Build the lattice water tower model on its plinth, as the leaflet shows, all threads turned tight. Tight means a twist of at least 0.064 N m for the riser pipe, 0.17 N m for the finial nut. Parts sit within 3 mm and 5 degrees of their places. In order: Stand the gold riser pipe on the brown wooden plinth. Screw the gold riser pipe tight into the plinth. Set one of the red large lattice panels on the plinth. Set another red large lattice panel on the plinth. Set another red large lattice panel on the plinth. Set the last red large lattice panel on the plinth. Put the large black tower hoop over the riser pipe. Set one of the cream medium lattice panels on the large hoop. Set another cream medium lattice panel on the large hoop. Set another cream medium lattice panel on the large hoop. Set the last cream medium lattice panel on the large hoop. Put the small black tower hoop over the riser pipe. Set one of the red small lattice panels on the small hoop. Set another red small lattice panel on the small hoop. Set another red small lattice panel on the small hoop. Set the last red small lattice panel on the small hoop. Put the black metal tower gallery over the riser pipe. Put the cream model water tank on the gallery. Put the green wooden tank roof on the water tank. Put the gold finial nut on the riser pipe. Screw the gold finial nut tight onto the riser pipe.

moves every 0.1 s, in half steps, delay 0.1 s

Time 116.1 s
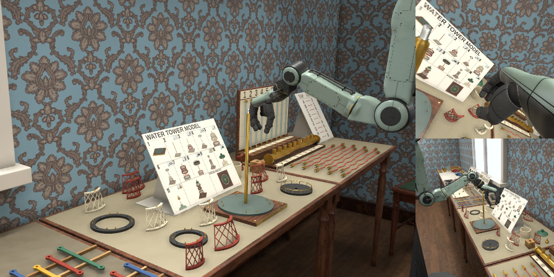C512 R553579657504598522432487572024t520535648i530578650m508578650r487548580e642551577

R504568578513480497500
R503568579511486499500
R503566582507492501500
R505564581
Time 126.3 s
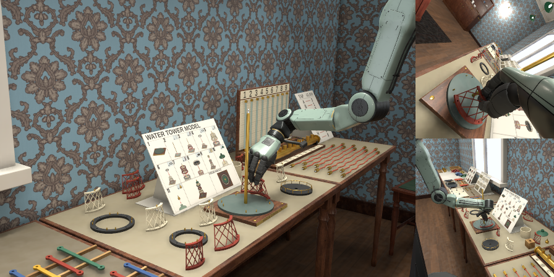C512 R546621631466594499447480418000t519549648i530563649m508562650r487551568e629547595

R500512500
R500506500
hold
R500504500
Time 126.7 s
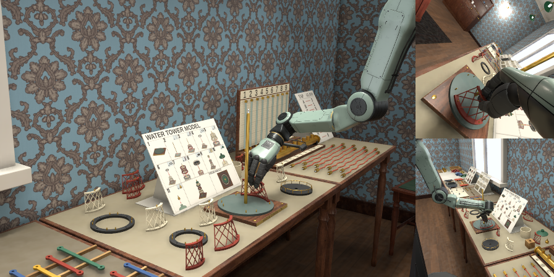C512 R546623631467594499446480418000t519549648i530563649m508562650r487551568e628547596

hold
R500500500
Rm499491495
hold
hold
R500500500
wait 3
Rm499492496
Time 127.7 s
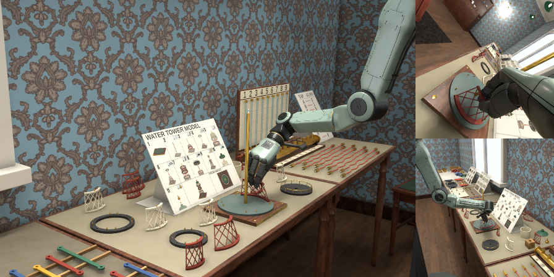C512 R546623631467594499446480418000t519548648i531564649m509563650r487551568e628547596

Rt500506498i500497499m500496498
Rt500499500i500501500m501500500
Rm500501500
hold
Rt500499500i500501500m499501500
Ri500502500m500501500
Rt500494500i500506500m500506499r500499501
Rt500488500i500509500m500511499r500498506
Rt501486500i500508500m500510500r500497508
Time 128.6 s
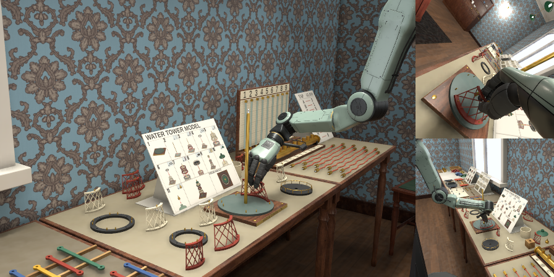C512 R546623631467594499446480418001t519546648i530567649m508566649r487551568e628547596

Rt500494501r500498508
Rt500500501i500502501r500499506
hold
hold
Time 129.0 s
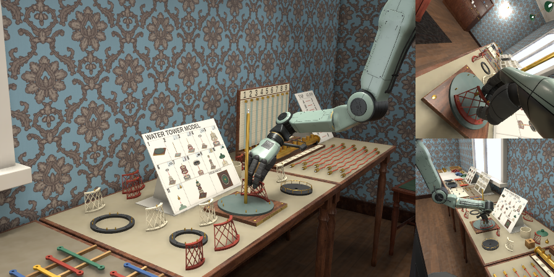C512 R546623631467594499446480418021t519535649i530575650m508575649r487548578e628547596

hold
R499488504500502497500t500499500i500502500m500502501
R500476510501502493500t500498500
R498464512502504491500m500502500
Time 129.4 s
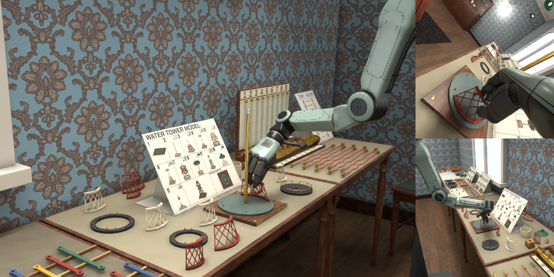C512 R546621632468595499445481418021t519536649i530576650m508576650r487548579e628547596

R497454510499506492500r500500501
R491440511495512496500
R481428518490520502500
R467420522486528504500
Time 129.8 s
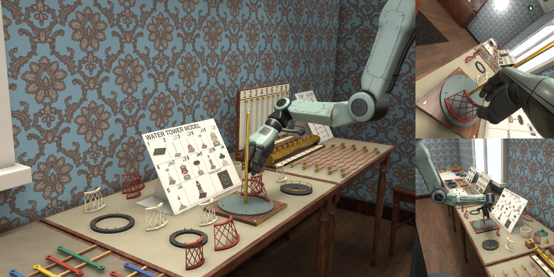C512 R545610634472596500439482423023t519535649i530577650m508578650r487548580e628547595

R456412526482532506500
R450410527481532508500
R449410525481530508500
R448410523479526507500
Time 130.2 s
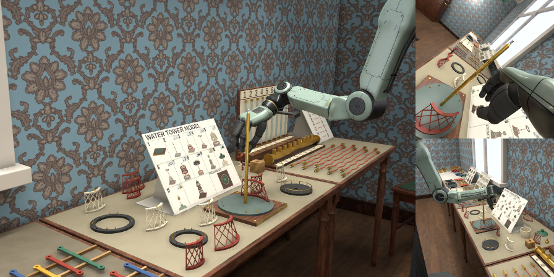C512 R535590640467594494424470443023t519535649i530577650m508578650r487548580e627547597

R448408523479524507500
R450406524478522505500
R452408521476518504500
R454406519476514504500
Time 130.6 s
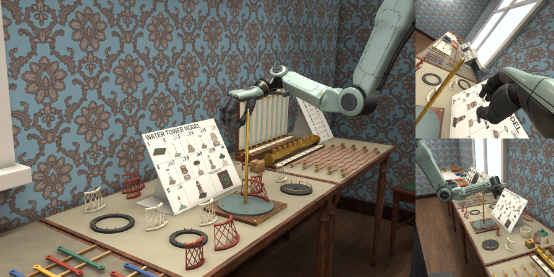C512 R525572644463592486417461461023t519535649i530577650m508578650r487548580e622544602

R454404519476510501500
R455404521478504498500
R458404520480498497500
R458402523479494494500
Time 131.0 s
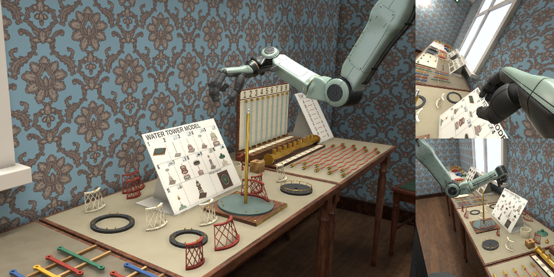C512 R513548648462588471414455475023t519535649i530577650m508578650r487548580e613538612

R462404526482492493500
R467408528488494493500
R470416527492494494500
R478434524
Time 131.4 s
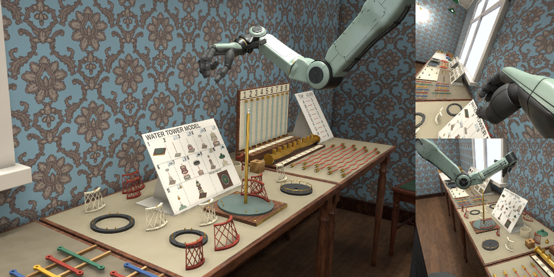C512 R505527654469586459413457476023t519535649i530577650m508578650r487548580e601525626

R485454519
R492476509
R497492503
hold
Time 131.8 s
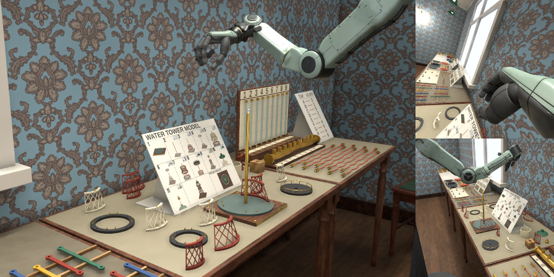C512 R503518657470585458413457476023t519535649i530577650m508578650r487548580e596517633

hold
hold
B507500500
B519500500
B531500500
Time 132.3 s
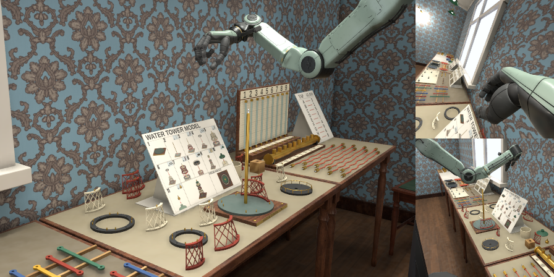C512 R502518657469585458413457476023t519535649i530577650m508578650r487548580e595517633

B541500500
B548500500
R497502503 B552500500
B552500500
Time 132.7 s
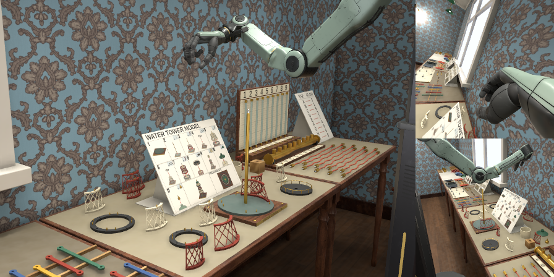C512 R490518674469585458413457476023t519535649i530577650m508578650r487548580e585517647

B548500500
B541500499
B531500499
B519500500
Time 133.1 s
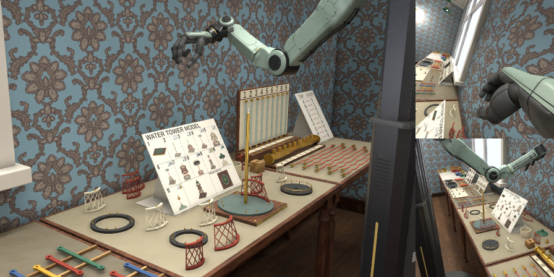C512 R478518691470585458413457476023t519535649i530577650m508578650r487548580e573517664

hold
R506494492
hold
hold
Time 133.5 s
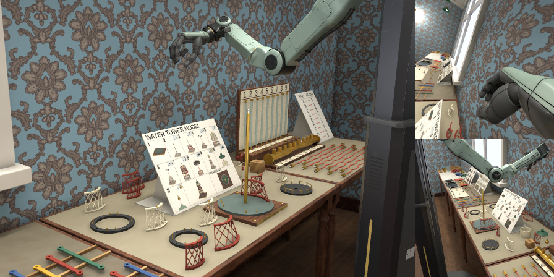C512 R477518692469585458413457476023t519535649i530577650m508578650r487548580e570517668

hold
hold
hold
hold
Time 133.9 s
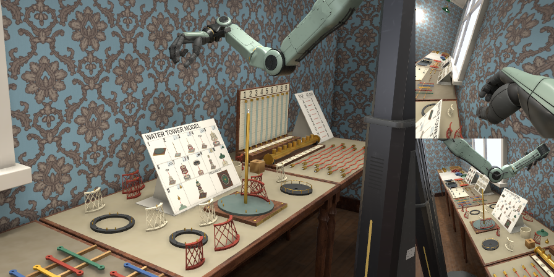C512 R476518693469585458413457476023t519535649i530577650m508578650r487548580e570517668

hold
hold
hold
R499506502
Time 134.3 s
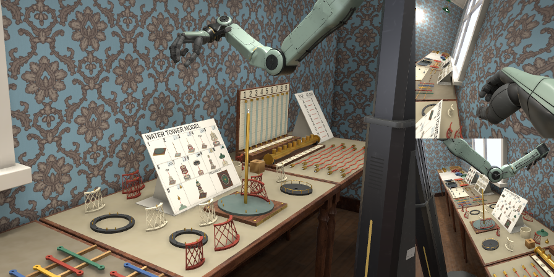C512 R477518693469585458413457476023t519535649i530577650m508578650r487548580e570517668

R500514500e500514500
R501522498e500524500
R501528498e500532500
R500534500e500536500
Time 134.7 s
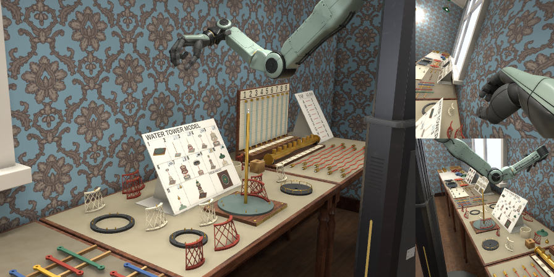C512 R477521693469585458413457476023t519535649i530577650m508578650r487548580e570520668

R499544502e500540500
R499548502e501542498
R500548500e501544498
R501546498e501544498
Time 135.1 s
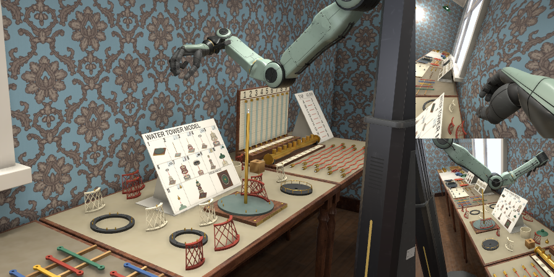C512 R477532693469585458413457476023t519535649i530577650m508578650r487548580e570529668

R501542498e500542500
R500540500e500540500
R500536500e499538502
R500538500e500540500
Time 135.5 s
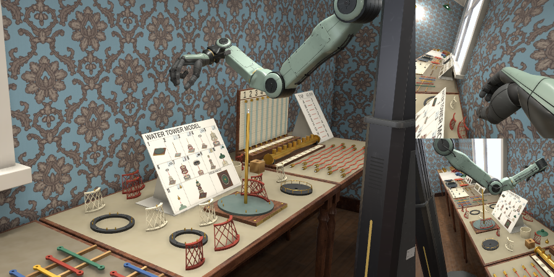C512 R477541693469585458413457476023t519535649i530577650m508578650r487548580e570538668

R500542500e500540500
R500540500e500540500
R500540500e500540500
R500540500e500540500
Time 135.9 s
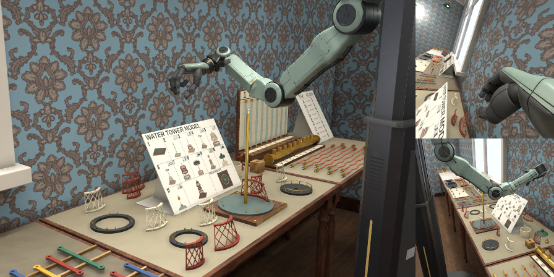C512 R477550693469585458413457476023t519535649i530577650m508578650r487548580e570547668

R500538500e500540500
R500540500e500540500
R500540500e500540500
R500538500e500540500
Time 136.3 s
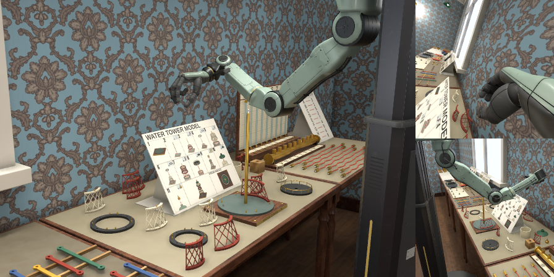C512 R477558693469585458413457476023t519535649i530577650m508578650r487548580e570556668

R500538500e500540500
R500538500e500540500
R501540498e500540500
R502540501e500540500
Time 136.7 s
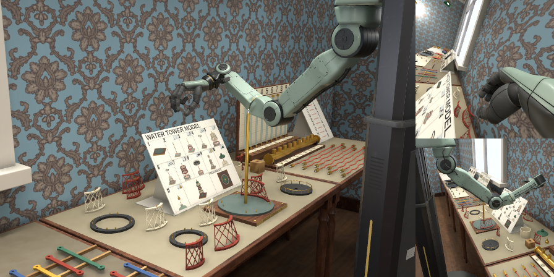C512 R477568693469585458413457476023t519535649i530577650m508578650r487548580e570565668

R502540501e500540500
R500538500e500540500
R500540500e500540500
R500540500e500540500
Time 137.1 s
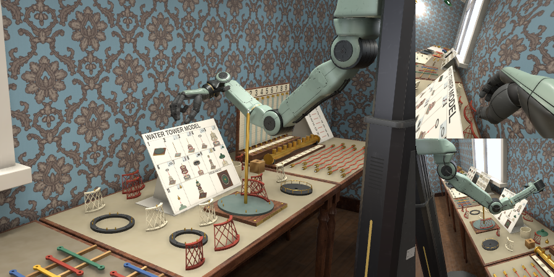C512 R477577693469585458413457476023t519535649i530577650m508578650r487548580e570574668

R500540500e500540500
R500540500e500540500
R500540500e500540500
R500536500e500540500
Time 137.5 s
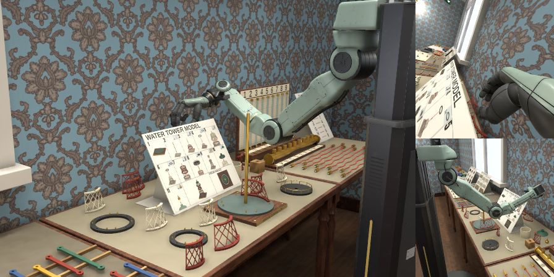C512 R477586693469585458413457476023t519535649i530577650m508578650r487548580e570583668

R500530500e499538502
R500522500e497530503
R500514500e499518502
R500506500
